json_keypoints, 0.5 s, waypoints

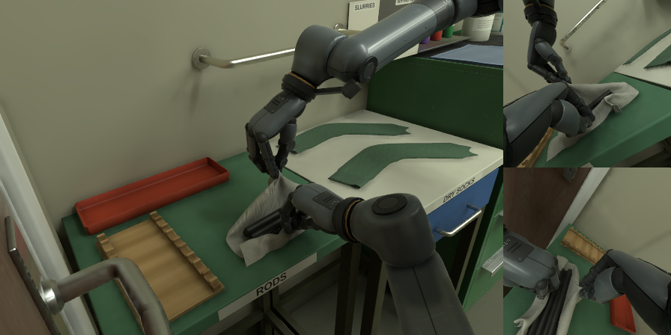R 515 80 115, 5 -2 -100, 30 95 0, 0, tips 16 38 124, 24 50 125, 6 50 126, -13 48 121. L 452 79 22, 52 -5 -86, -85 9 -52, 0, tips 15 -46 121, 24 -50 125, 6 -50 124, -13 -48 121. Camera 125 480 425, 66 -58 -48, -69 -72 -7
{"right": {"points": [509.1, 81.9, 235.3, 512.3, 70.2, 115.5, 518.3, 89.2, 115.4], "thumb": [15.6, 38.5, 124.5], "index": [23.7, 50.1, 124.8], "middle": [5.6, 50.4, 126.0], "ring": [-12.6, 47.6, 121.1]}, "left": {"points": [390.1, 84.3, 124.7, 443.5, 79.4, 16.9, 460.6, 77.6, 27.3], "thumb": [15.0, -45.6, 121.4], "index": [23.7, -50.1, 124.6], "middle": [5.6, -50.3, 124.0], "ring": [-12.6, -47.9, 120.7]}}

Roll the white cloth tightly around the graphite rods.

{"right": {"points": [502.4, 81.9, 237.5, 505.5, 70.2, 117.7, 511.6, 89.3, 117.7], "thumb": [22.5, 77.9, 103.9], "index": [21.8, 27.1, 113.1], "middle": [5.6, 36.5, 117.9], "ring": [-13.1, 47.5, 121.1]}, "left": {"points": [400.3, 82.6, 124.9, 453.8, 77.8, 17.0, 470.8, 76.0, 27.4], "thumb": [21.3, -73.9, 105.4], "index": [21.8, -29.7, 113.9], "middle": [5.6, -41.2, 119.0], "ring": [-13.0, -47.8, 120.7]}}
